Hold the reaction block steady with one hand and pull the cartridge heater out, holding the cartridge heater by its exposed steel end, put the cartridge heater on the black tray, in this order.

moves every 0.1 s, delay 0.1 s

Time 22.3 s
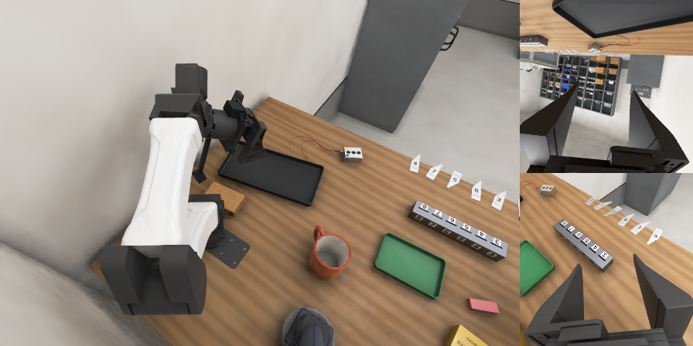C553 R642631295488550586594479526075 L498619357576551541453498588075

hold
R497499503499498498500 L502500501
R494498507498495494500 L505501503499501500500
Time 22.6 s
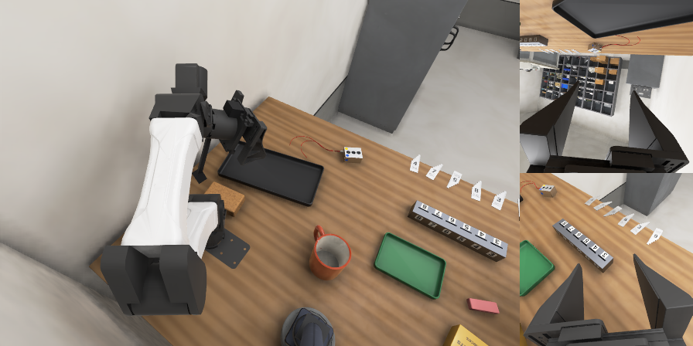C553 R641631295488550586594479526075 L498619357576550541453498588075

R487497513496490489500 L509503505498503500500
R480495519495485483500 L513505507496504500500
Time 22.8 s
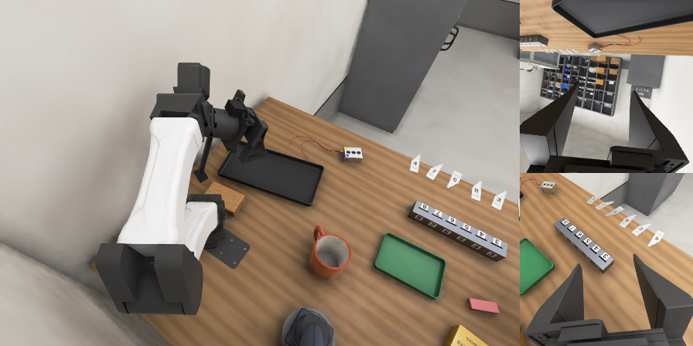C553 R640630297487552584592476530075 L499619358576551540454499589075

R473494524494481478500 L517506511495506500500
R470494528494478474500 L522506514494507500500
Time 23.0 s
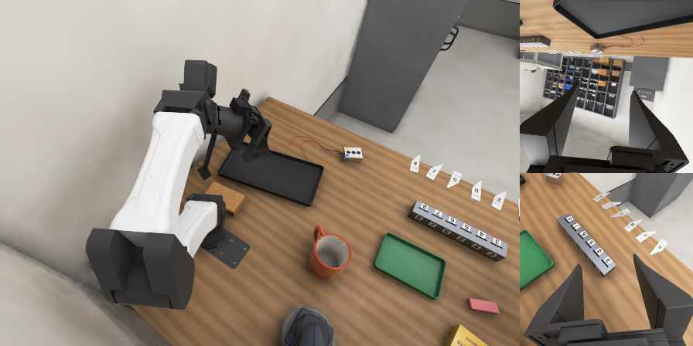C553 R636629301485557581585466540075 L502620359577552537456502590075

R467496531494475472500 L527507516494508501500
R465498532494474471500 L532509516493509501495
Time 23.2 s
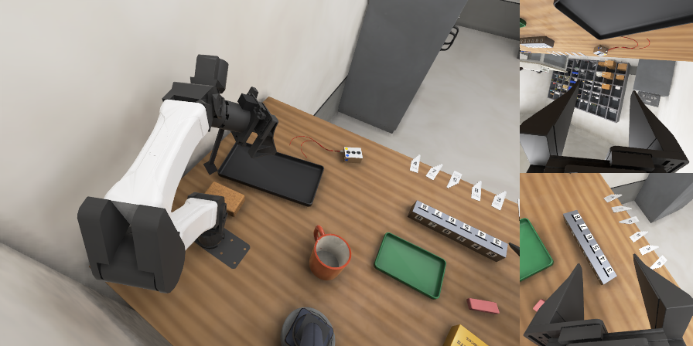C553 R630628306483562576572455553075 L506621362579553531461505592075

R464499531495474470500 L535510518492510502500
R464500531497474471500 L535511520491510502489
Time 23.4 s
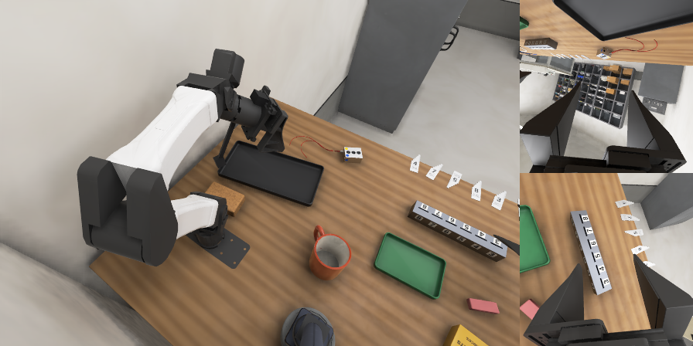C553 R624628313483568571552445565075 L512623365580555524466509594070

R464500531498474471500 L535513521491510502500
R463501531498474471500 L533515519491510502489
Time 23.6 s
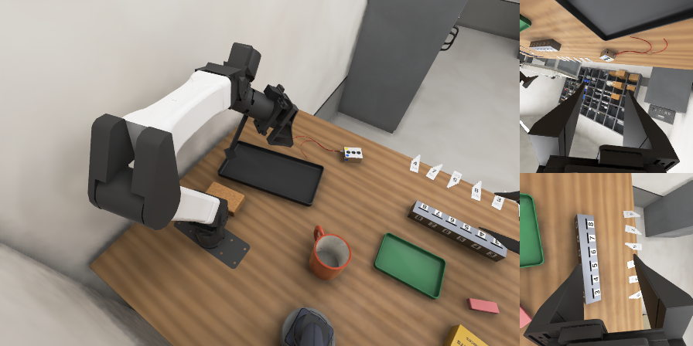C553 R617628318485573567529438573075 L519624369581557516472514595059

R463501532499473470500 L533515519491511502500
R464502534500473471500 L534514519491511503489
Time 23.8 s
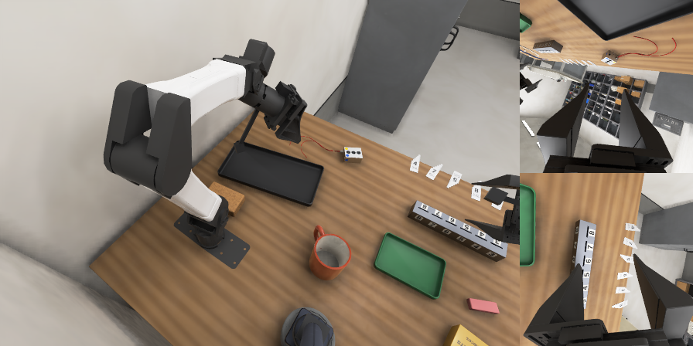C553 R611628324488576564505436577075 L525627373581558507478519596048

R465503534501473471500 L534514520491511503500
R465506534502473471500 L534515519492510504490
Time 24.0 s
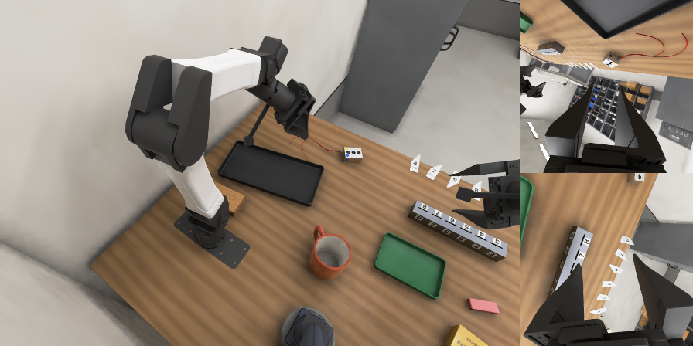C553 R604628331491578562480437575075 L532630377580560498484524596037

R465508535503473471500 L532517518492510504500
R465510535504474471497 L532519516492510504495
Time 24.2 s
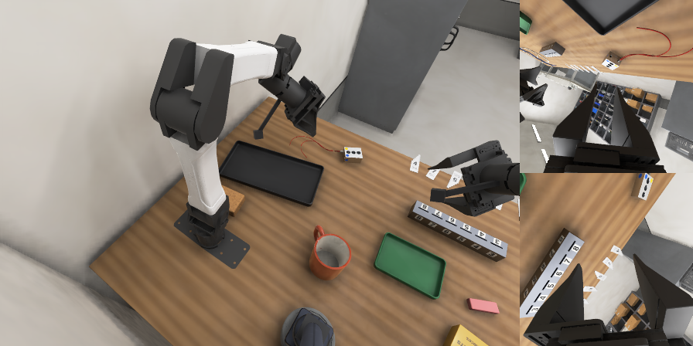C553 R598629337495578562456442569075 L538632381578561491490528596027

R464511536505474470500 L531521515491511504500
R464513537505474470500 L530521514492511505500
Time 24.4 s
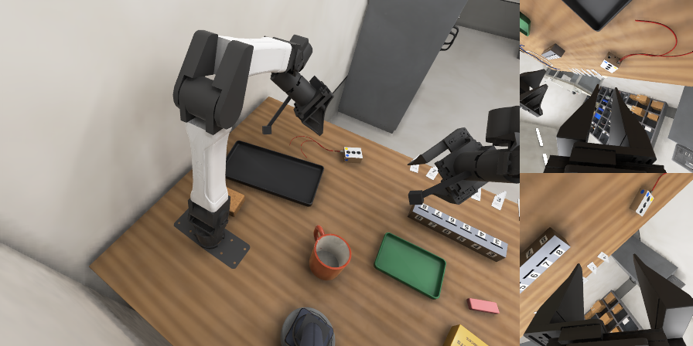C553 R591631344499577564435451558072 L544636384576563482495532595022

R465516538506474471500 L528521513492510505500
R466519538507474471500 L526521510493509505500
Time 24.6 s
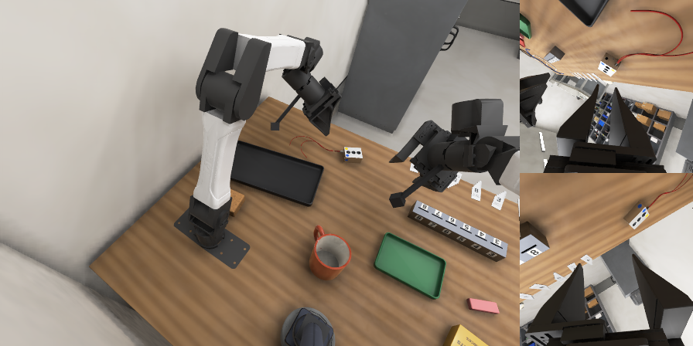C553 R585634351503575566418464544072 L549640387572564474501537593022

R470522537507476472500 L521520506494507504500
R476524535508478474500 L517518503496506503500
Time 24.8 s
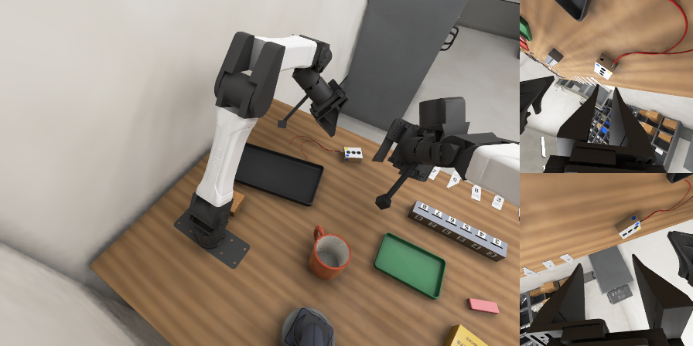C553 R579637358505571570407478528072 L554644389569565468504541591022

R484523529506484481500 L512515501497504502500
R490521524504490488500 L508512500
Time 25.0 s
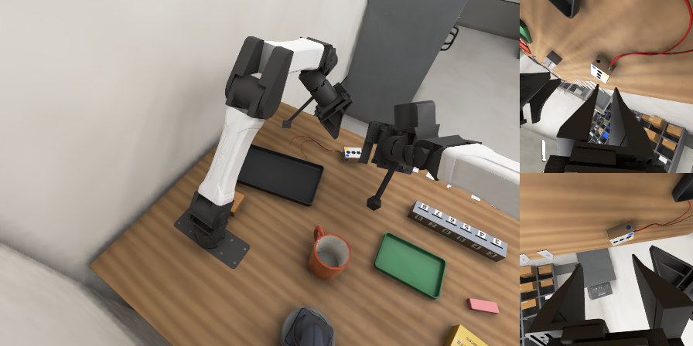C553 R574642364506567574401493515072 L557647389567565464507543590022

R494515516 L505508500
R497508508501498498500
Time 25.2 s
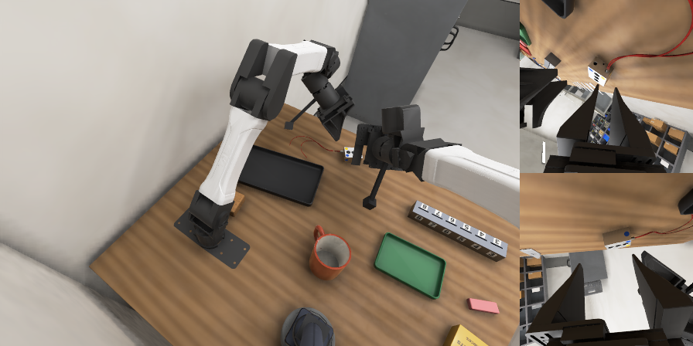C553 R573645368506565576400499509072 L558649389566565463507544590022

hold
hold
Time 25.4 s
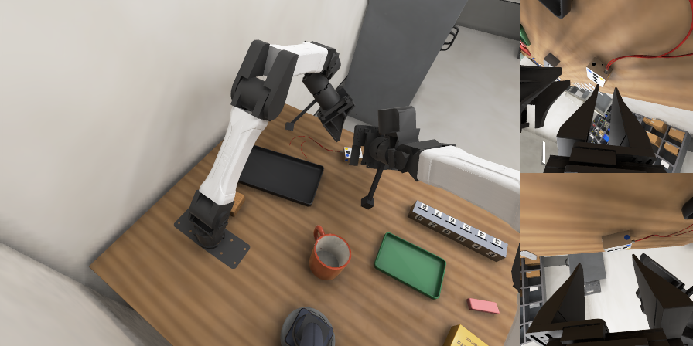C553 R572647369506564576400500509072 L559650390566565463507544590022

R500501502
R497500506 L500502499
R493500512501499499496 L500503498
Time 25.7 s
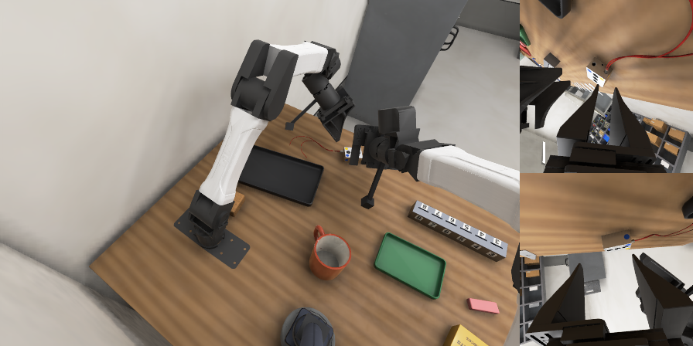C553 R573647369506564576400499509072 L559650390566565463507544590022

R491506519502499499500 L500504497
R490513522502498499500 L501504496499500499497
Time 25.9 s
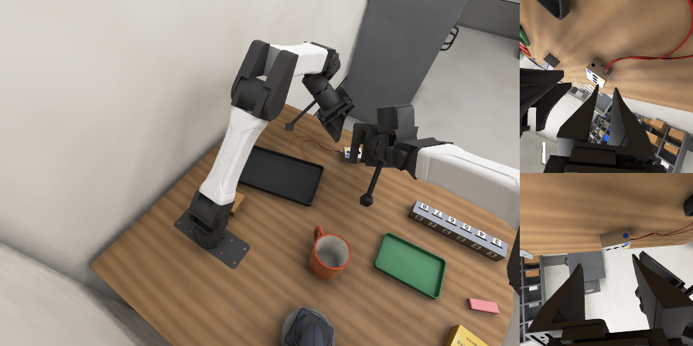C553 R571646371506564577400500508070 L559650389566565463507544590022

R492518520 L501504496500499499497
R496519514502499499500 L502505496500499499500
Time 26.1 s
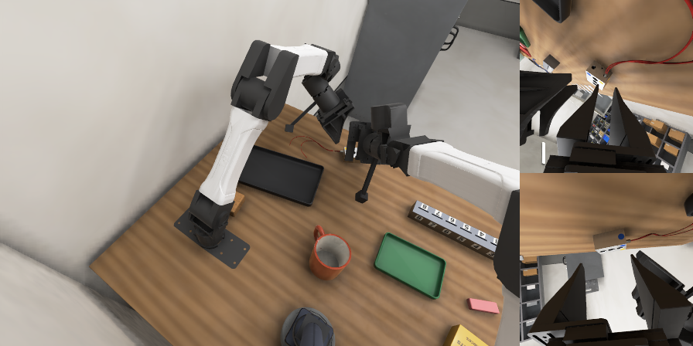C553 R569649375506563578400500507068 L559651389566565462507544589020

R499517510 L502506496500499499500
R500513507501499500486 L503506496500499499500
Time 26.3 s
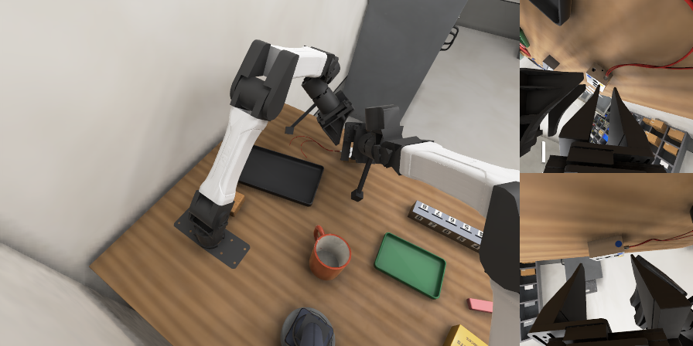C553 R568652378505562578400501507068 L559652388567565463507544590019

R500509504 L503505496
R500504501500499500479 L503505496500499499500
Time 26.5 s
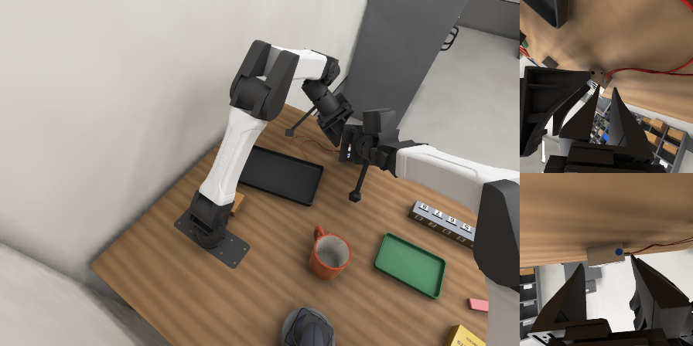C553 R569655379505561579400501506061 L559653387567565463507544590019

R500501501 L504505496499499499500
L504505497499499499497
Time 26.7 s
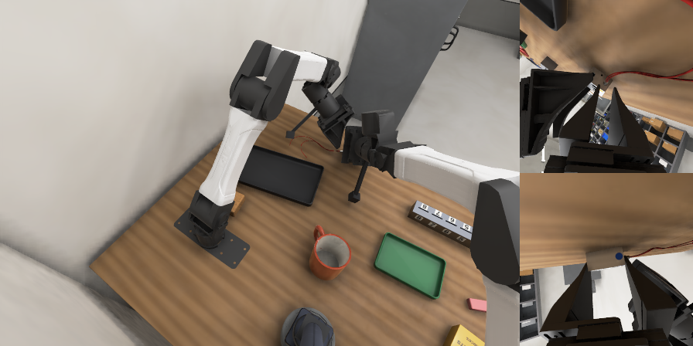C553 R569656380505561579400500506049 L560654386567564464506544590019

L504504497500499499500
R500502499 L503505497500499499500
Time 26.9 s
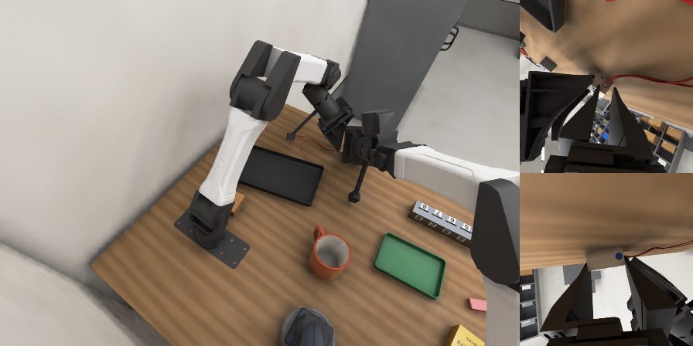C553 R569656380505561579400501506050 L560655386568564464506544589018

R502510491495500499500 L503504498
R504521482490499498500 L502503499
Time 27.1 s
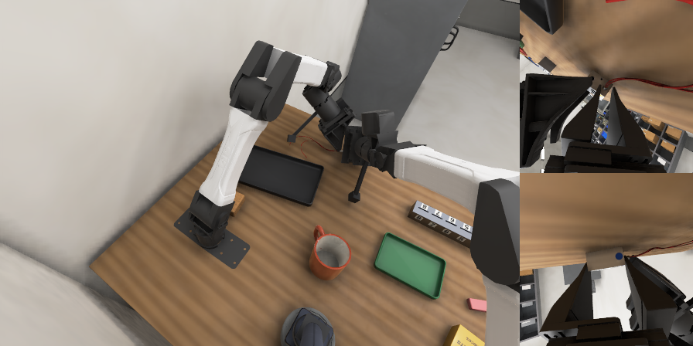C553 R568656380505561579400500506050 L561656385569563464506544590016

R504530473485499497500
R505537466481499496500
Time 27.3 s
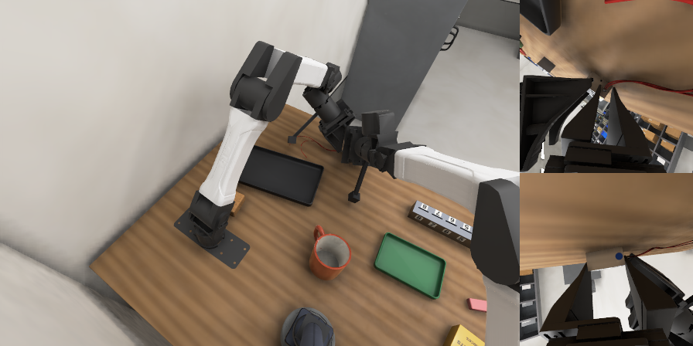C553 R569656380505562579400501506050 L561657385569563465506544590016

R506538465480499496500
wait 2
L502501499
L503502498500499501497
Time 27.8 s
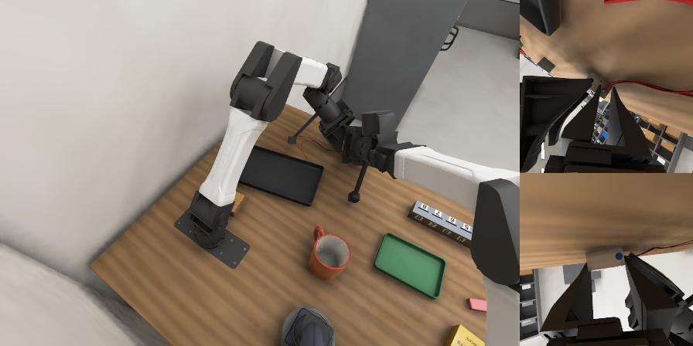C553 R568657379505562578400501505050 L561657385569563464506544590016

L504502498
L504502498500500501500
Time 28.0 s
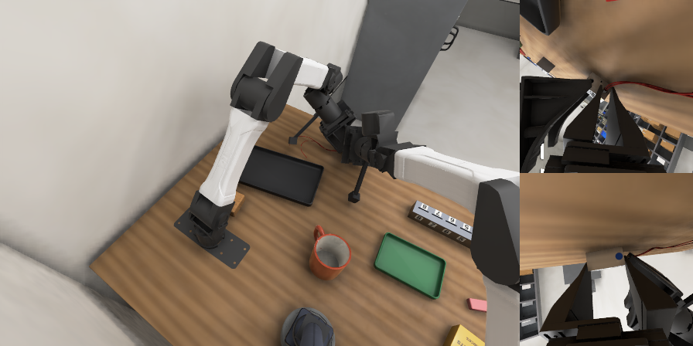C553 R568657379505562578400501505050 L562658385569564465505544590013

hold
L502500500500500501500
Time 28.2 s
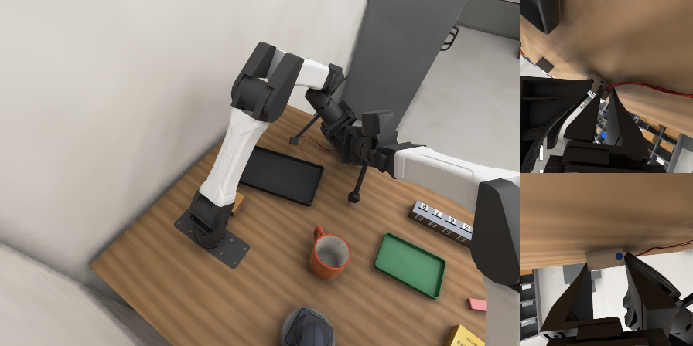C553 R568657379505562578400501505050 L563658384568564465505544590013

hold
L502500500500500500497
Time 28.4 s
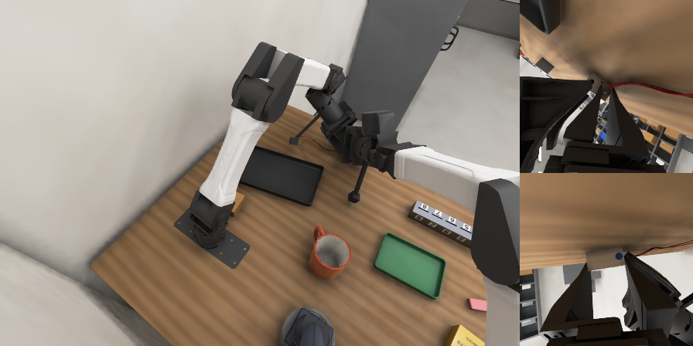C553 R568657379505562578400501505050 L563658384568565465504544590013

hold
L502500500500500499497
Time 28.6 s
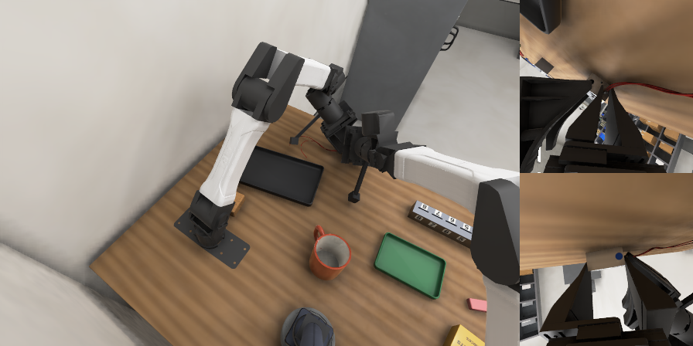C553 R568657379505562578400501505050 L563658384568565465504544590010

hold
L502500500500500499497
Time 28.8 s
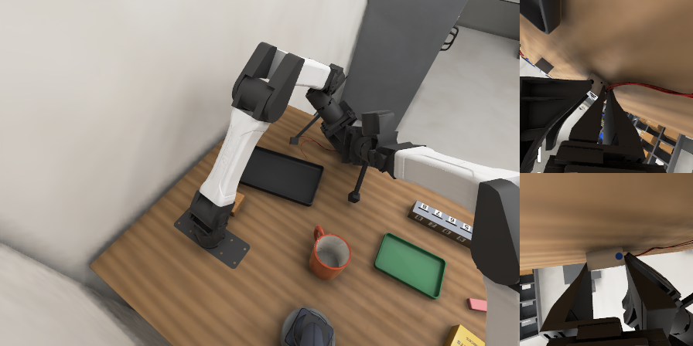C553 R568657379505562578400501505050 L563658384568565465504544589006

hold
hold
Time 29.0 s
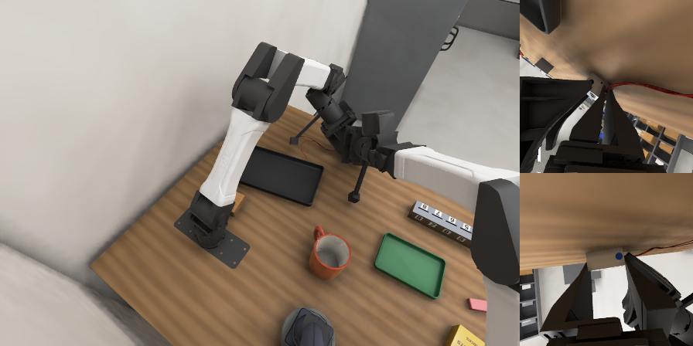C553 R568657379505562578400501505050 L563658384568565465504544589005

L502500500500500499507
hold
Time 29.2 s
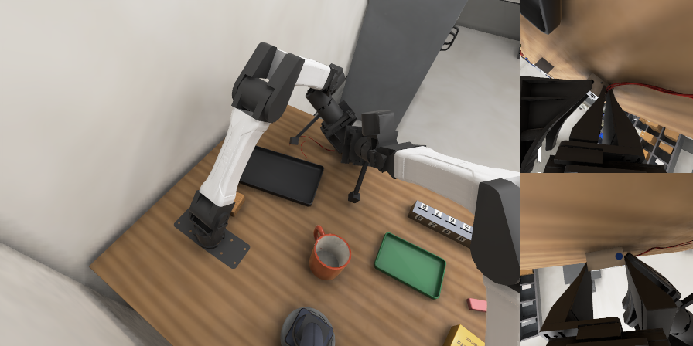C553 R568657379505562578400501505050 L563658384568565465504544589005

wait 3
L496500500500500501500
L491500500
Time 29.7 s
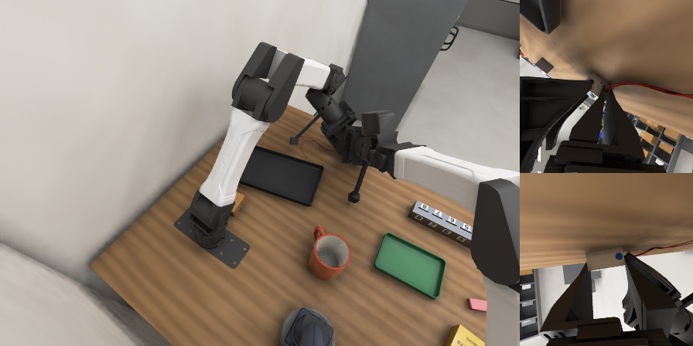C553 R568657379505562578400501505050 L563658385568565465504544589005

L486501498499500502500
L482501498
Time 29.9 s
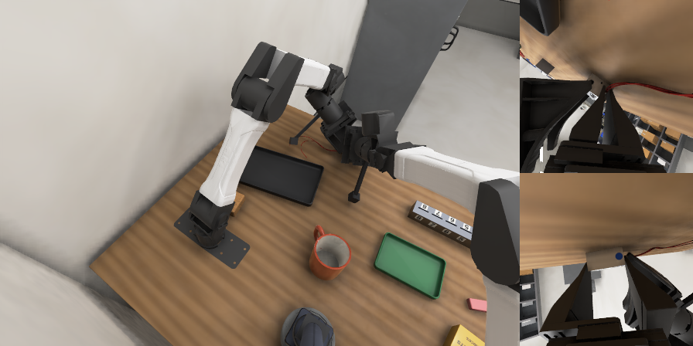C553 R568657379505562578400501505050 L562658385568565465505543590005

R506536466 L480501498
L478501499
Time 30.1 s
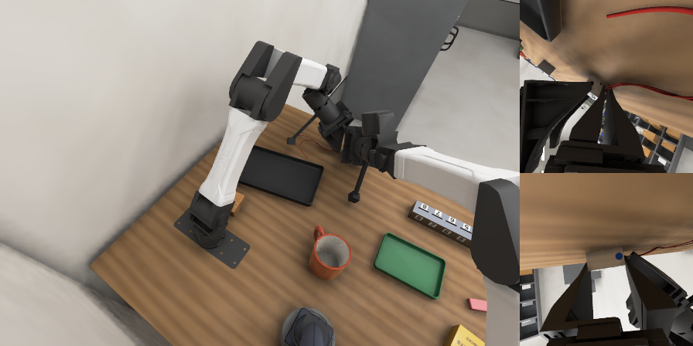C553 R568657379505562578400501505050 L559658385568564465505543590005

L476500499
L475500499
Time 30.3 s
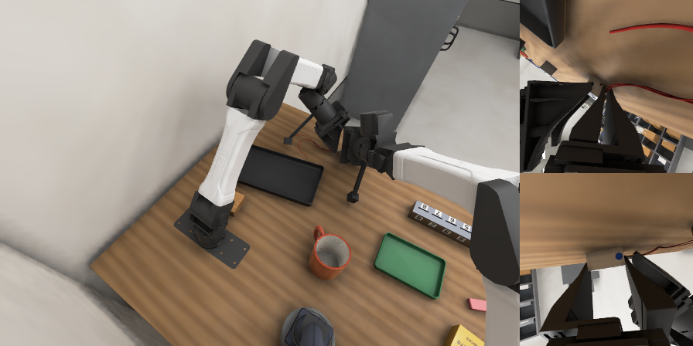C553 R567657379503562578400500504050 L557657385569563465505544590005

L475501499
L476502499499499504507
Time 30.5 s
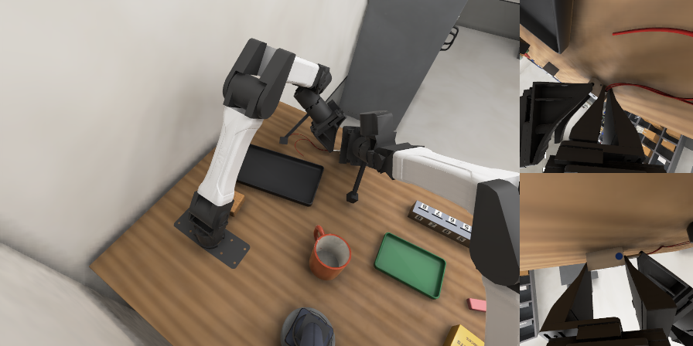C553 R567657379502562579400500503050 L553657386569563465506544590006

L477502500499499503500
L481502500500500501500
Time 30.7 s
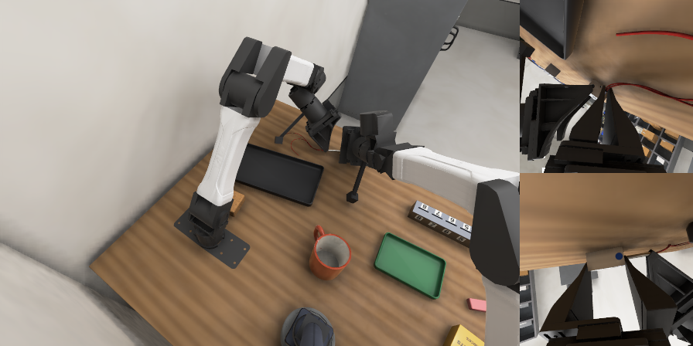C553 R567657379502562578400500503050 L550657386569564465505545589005

L488501501
hold
